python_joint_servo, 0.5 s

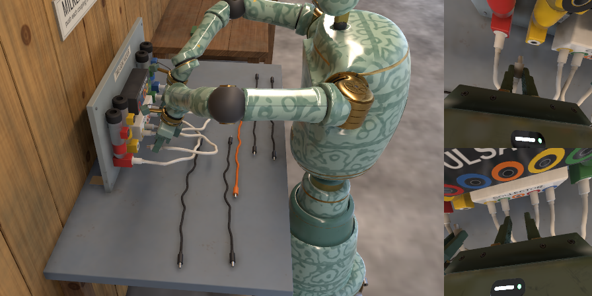R joints 106 15 -116 83 -123 69 -122, 600 -68 127, 43 0 -90, -2 -100 -1, 27. L joints 106 19 -122 87 -121 62 -121, 593 99 99, 41 -2 -91, -3 -100 0, 17. Torso joints 351. Base. Camera 339 1166 983, 3 -77 -64, -100 -5 1
right.servo_j([1.846, 0.254, -2.032, 1.448, -2.143, 1.211, -2.126])
right.gripper.move(0.027)
left.servo_j([1.852, 0.325, -2.127, 1.514, -2.115, 1.078, -2.119])
left.gripper.move(0.017)
torso.move(0.351)
base.move(0.000, 0.000, 0.000)

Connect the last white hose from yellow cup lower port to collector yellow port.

right.servo_j([1.881, 0.369, -2.054, 1.571, -2.163, 1.200, -2.115])
left.servo_j([1.783, 0.206, -2.109, 1.353, -2.092, 1.067, -2.142])
left.gripper.move(0.000)
